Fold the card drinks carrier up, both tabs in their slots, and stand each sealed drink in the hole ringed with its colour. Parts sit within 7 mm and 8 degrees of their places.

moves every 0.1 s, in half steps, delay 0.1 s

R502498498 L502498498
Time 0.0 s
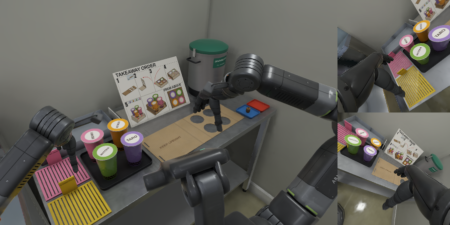C534 R529607399500600500450500587096t515488623i521606624m504606625r487607622l472604602e614584358 L422629378500600500550500413096t515512623i521394624m504394625r487393622l472396602e398617297

R501492496 L501492496
R503480493e502480489 L503478495e502500510
R504464491502500502500e503458481 L503460493502500502500e507494513
R505450493e504440477 L503448493e510480510
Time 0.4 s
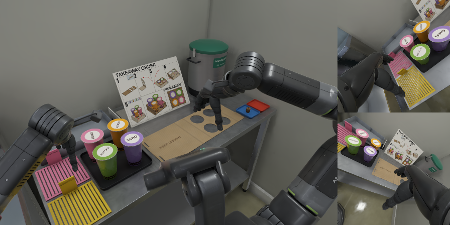C534 R529605399500600500450500587096t515488623i521606624m504606625r487607622l472604602e614583357 L422626378500600500550500413096t515512623i521394624m504394625r487393622l472396602e398617297

R503442493e499436482 L503442493e514472510
R502442498e495436485 L502442498e516466509
R500446500e495440487 L500446500500500500500e516466507
R500456500e500444488 L500456500e513466502
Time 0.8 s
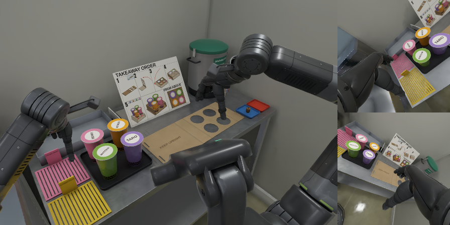C534 R530593398499600501450499587096t515488623i521606624m504606625r487607622l472604602e614570353 L423614377500600501550501413096t515512623i521394624m504394625r487393622l472396602e401611299

R500454498e500444490 L500454500e513466502
R500452498e500444490 L502452500e513464502
R500452500e498446490 L502454498e513464502
R500458500e499448492 L500458498e512468500
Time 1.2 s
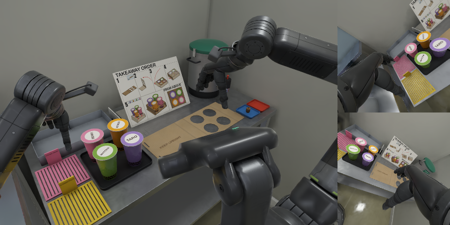C534 R529584398499600501450499587096t515488623i521606624m504606625r487607622l472604602e614559351 L423605377500600501550501413096t515512623i521394624m504394625r487393622l472396602e403604300

R500458500e499448492 L498458500e513468502
R500456500e499448494 L498458502e513466504
R500456500e497448494 L500458500e513468504
R498458500500500500500e497450496 L500460500e513472506
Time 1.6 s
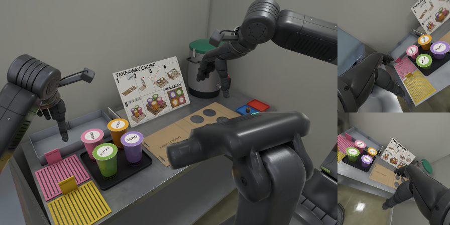C534 R529576399499600501450499587096t515488623i521606624m504606625r487607622l472604602e614548349 L422597378500600501550501413096t515512623i521394624m504394625r487393622l472396602e406597300

R498466502e498452498 L500466500500500498500e512478508
R498478502e500462500 L498480500e510490508
Re500482502 L498494500498500500500e506504509
R500498500
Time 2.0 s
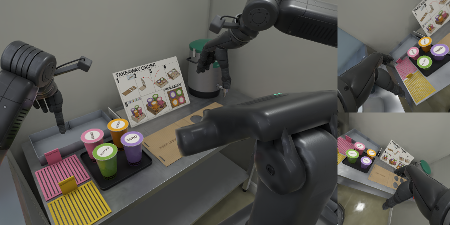C534 R529570399499600500450499587096t515488623i521606624m504606625r487607622l472604602e613539349 L422592378501600500550500413096t515512623i521394624m504394625r487393622l472396602e408593301

R500500500500500500500
hold
hold
R501494496500500500500
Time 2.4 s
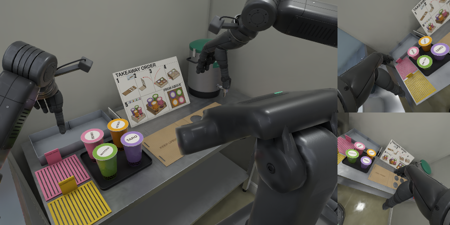C534 R529571400500600500450500587096t515488623i521606624m504606625r487607622l472604602e613539349 L422592379500600500550500413096t515512623i521394624m504394625r487393622l472396602e409594302

B501497499
B502490498
B504480497
B506469496
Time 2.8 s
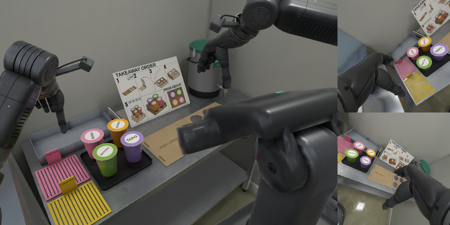C534 R530570400500600500450500587096t515488623i521606624m504606625r487607622l472604602e615539350 L423592380500600500550500413096t515512623i521394624m504394625r487393622l472396602e410594304

B508460494
B509452492
B511446491
B512441490
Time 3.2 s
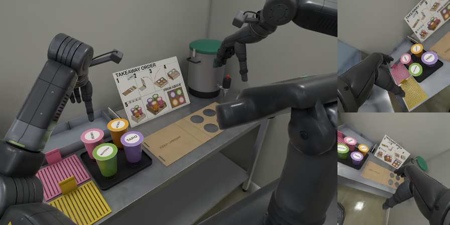C534 R547571413500600500452500588096t515488623i521606624m504606625r487607622l472604602e628539359 L440592394500600500548500412096t515512623i521394624m504394625r487393622l472396602e422594316

B512438490
B512435489
B513434489
R504498497 B513435489
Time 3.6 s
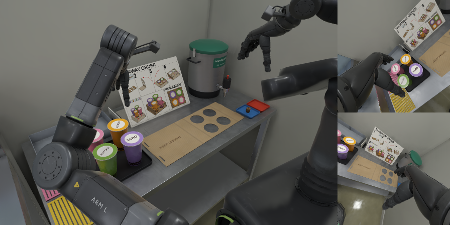C534 R570570429500600500455500589096t515488623i521606624m504606625r487607622l472604602e649539373 L462592414500600500545500411096t515512623i521394624m504394625r487393622l472396602e443594336

B512438490
B511442491
B510447492
B509455493
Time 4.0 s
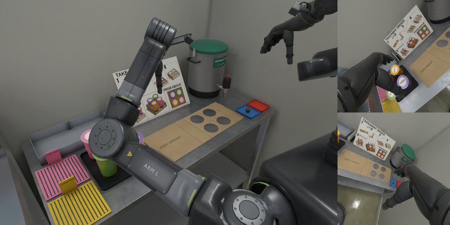C534 R595571445499600500457500590096t515488623i521606624m504606625r487607622l472604602e672539386 L487592433500600500543500410096t515512623i521394624m504394625r487393622l472396602e464594356

B507464494
B506473495
B504482497
hold
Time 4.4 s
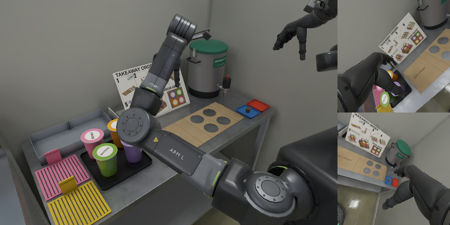C534 R608571454499600500459500591096t515488623i521606624m504606625r487607622l472604602e686539394 L500592443500600500541500409096t515512623i521394624m504394625r487393622l472396602e478594367

hold
hold
hold
hold
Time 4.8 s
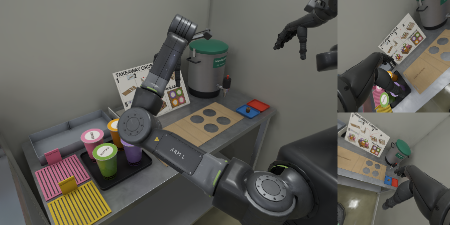C534 R608570453500600500459500591096t515488623i521606624m504606625r487607622l472604602e688539395 L500592443500600500541500409096t515512623i521394624m504394625r487393622l472396602e479594369

hold
hold
hold
hold
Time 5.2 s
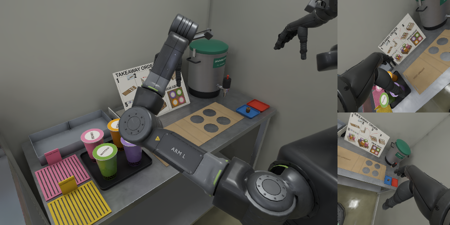C534 R609571454499600500459500591096t515488623i521606624m504606625r487607622l472604602e688539396 L501592444500600500541500409096t515512623i521394624m504394625r487393622l472396602e480594369

hold
Li499500500m500505500r500501500
Li497500500m500529496r500518501l500505503
Li496500500m501554477r500547490l503533506
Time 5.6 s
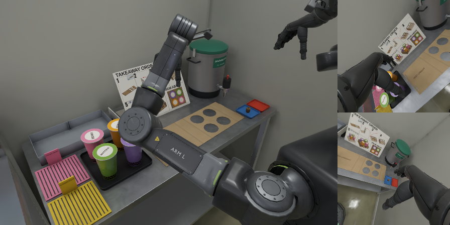C534 R609571454500600500459500591096t515488623i521606624m504606625r487607622l472604602e688539396 L500592444500600500541500409096t515512623i521394624m504397625r487394622l472396602e480594369

Li495500500m502554460r502563461l507560489
Lm502533455r503546449l507559460
Lm501511470r502521459l503532455
Lr501503482l501507468
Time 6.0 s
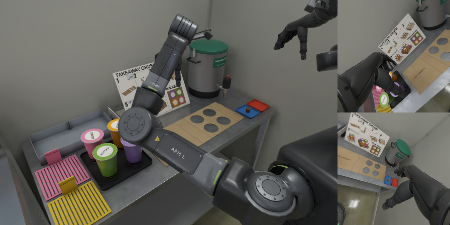C534 R609571454500600500459500591096t515488623i521606624m504606625r487607622l472604602e688539396 L500592444500600500541500409072t515512623i515395624m506456582r490459580l478461581e480594369

Ll500499491
Lr500499495l501499495
Lm500500499
R502500500t500502501i500498501m500498500r500498500l500499501 L502500500t500498501i500508502
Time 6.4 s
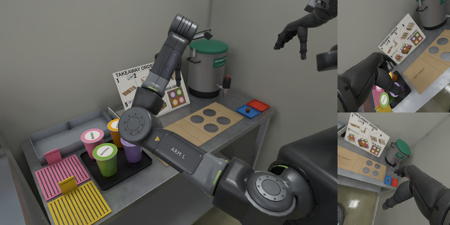C534 R609571454500600500459500591096t515488623i521606624m504606625r487607622l472604602e688539396 L500592444500600500541500409072t515512623i515395624m506456575r490460568l479461561e480594369

R515508505505498503500t500507501i500493501m500492500r500492500l500495503e524520510 L507508505t500493502i500513502r500500499e500498498
R531518513511494506500t500511501i500489501m500488500r500488500l500492504e550546519 L512518512502498498500t500488501i500516497e497496496
R556532526519490513500t500512501i500487500m500488500r500488500l500492504e581574519 L522534522t500487501i500512494e500504502
R574544535525488516500t500512500i500489500m500488500r500488500l501492504e598600512 L530546531502498498500t500490500i500511487
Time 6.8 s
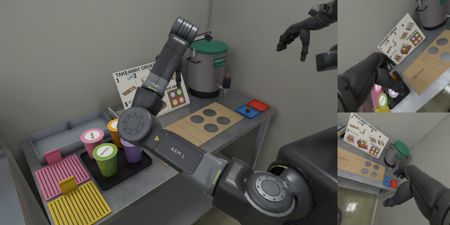C534 R612573456497600505457494590085t515497624i521596626m504597625r488597622l472598606e692543397 L502595445501600500542500409057t515505625i515411624m506456574r490460566l479461560e479593369

R585552541528486519500t500512500i500488500m500488500r500488500l501493503 L538558540504498497500i501511485
R585558543530484519500t500511500i500488500m500488500r500488500l501490502 L539566544503496495500t500499498i501511489
R575556541532484518500t500512500i500488500m500488500r500488500l500488501 L539566544503496495500t500495493i500503494
R564558537532486516500t500506500i500498500m500493500r500495500 L536566542503496495500t500490486i500502499
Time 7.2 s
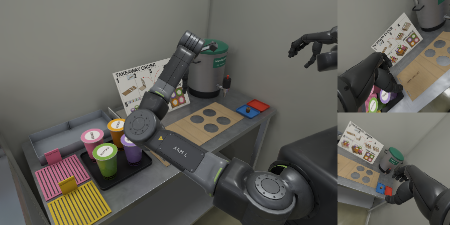C534 R629584465483596523450471582056t515510625i521581625m504582625r488582622l473587609e713567400 L509607454503600502544500410041t515496624i516424608m506456574r490460566l479461560e482598372

R549560532531488515500t501512499i500495500m500497500r500495500l499493500 L534564540505496495500t500489483i500502500
R534564528531490515500t500499500m500498500l500499500 L534566542505494495500t501490487
R515568526533490514500t500503500m500497500r500497500l500497500e466718516 L537568544505494495500t500498501i501504499r500500499
R502572522535492514500t500510498i500494499m500495499r500498500e453694490 L539570544503496495500t500502501i500500499
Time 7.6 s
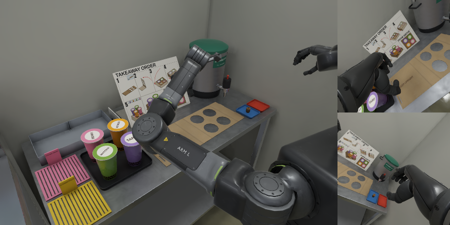C534 R637596473469585542449448568043t516518624i521575625m504577625r488576622l472579609e719610406 L517620463506600504547501412027t516483607i516426608m506456574r490460566l479461560e486606378

R489576516537494513500t499500500i500499500m500499500r500499500l500500499e449666467 L536568542503496495500t500498498i500499500
R476576511537494513500t500499500m500499500l500499500e446646451 L536568542503496495500t500492495i501507498m500500499r500500499l500500499
R463578507537496511500t500495501 L539568544505496495500t501482494i502516494m500500497r500500497l500500497
R450580505539498511500 L541568543505496495500t500502499i500499500m500501500r500500499l500501500
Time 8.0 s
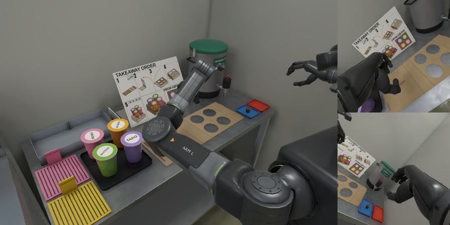C534 R634611477460569560451428550039t515520624i521573625m504574625r488575622l472578609e709645401 L525635472509599506549501413021t516479607i517430606m506456574r490460565l479461559e492613383

R439582501539498511500 L539568544505496495500t501504500m500500501r500500501l500500501e539528523
R431582499539498511500 L539566544506496497500i498489504e541524525
R424582498539500511500 L539568546506496497500t500502500e545526524
R422584498539500511500 L539570544503494495500
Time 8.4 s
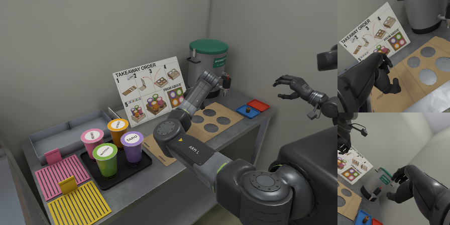C534 R622626479455548575457414528040t515519624i521574625m504574625r488575622l472577609e696666388 L533648482512599509552502414024t517480606i517427607m506456574r490460566l479461559e500619388

R423580500539500511500 L537568544503494495500
R423584500539500511500 L536568542505496495500
R423584500539500511500 L534570540506498497500
R423582500539500511500 L529568535504498497500
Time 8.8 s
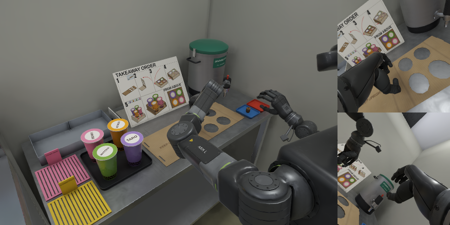C534 R606643480453523585464407505040t515519624i521574625m504574625r488575622l472577609e688674381 L541663491515598511554502416024t516480606i516426608m506456574r490460566l479461559e511624393

R423580500539500511500 L524570530502498498500e550510517
R423582500539498511500 L519570525e544498516
R425578500536498509500 L512566522502498500500e541494515
R429574501536498509500 L508562519e545496512
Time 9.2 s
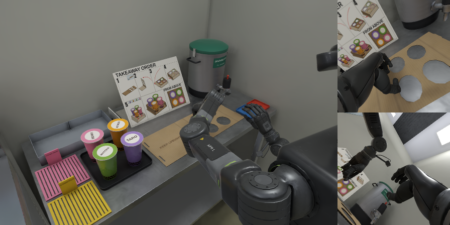C534 R591659480452496588470407479040t515519624i521574625m504574625r488575622l472577609e679676388 L545678497516598512555501417024t516480606i516426608m506456574r490460566l479461559e521627396

R441560501530500509500 L505550513e543500510
R455544500521500506500 L503534507e533504504
R475522499511500502500 L502518502502500500500e519506503
hold
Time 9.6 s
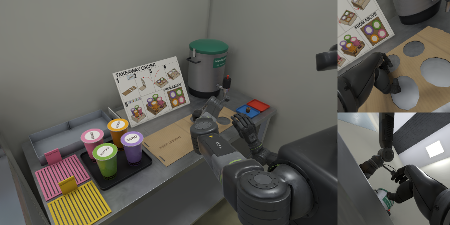C534 R580670481453477585475411462040t515519624i521574625m504574625r488575622l472577609e662679396 L547687500516598513556502417024t516480606i516426608m506456574r490460566l479461559e529627398

R500498498
hold
hold
hold
hold
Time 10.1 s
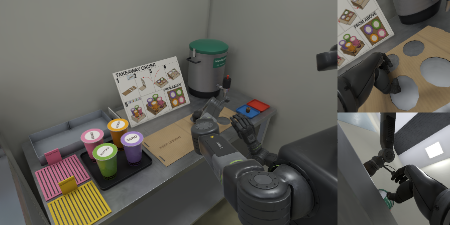C534 R580670481452477585475411462040t515519624i521574625m504574625r488575622l472577609e661679397 L547688500516598513556502417024t516480606i516426608m506456574r490460566l479461559e530627398

R499496496
L499494496
hold
hold
hold
